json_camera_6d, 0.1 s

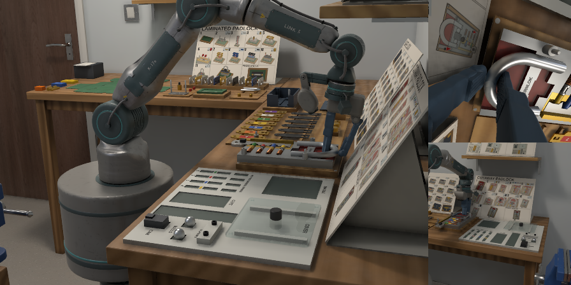R 287 20 1245, -10 94 33, -94 -19 28, 22. Base. Camera 423, -3 -96 -29
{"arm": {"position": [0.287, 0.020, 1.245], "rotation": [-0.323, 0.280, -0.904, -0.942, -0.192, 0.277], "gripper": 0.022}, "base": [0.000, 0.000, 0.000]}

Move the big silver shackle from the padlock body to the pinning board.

{"arm": {"position": [0.285, 0.006, 1.241], "rotation": [-0.323, 0.280, -0.904, -0.944, -0.027, 0.329], "gripper": 0.000}, "base": [0.000, 0.000, 0.000]}
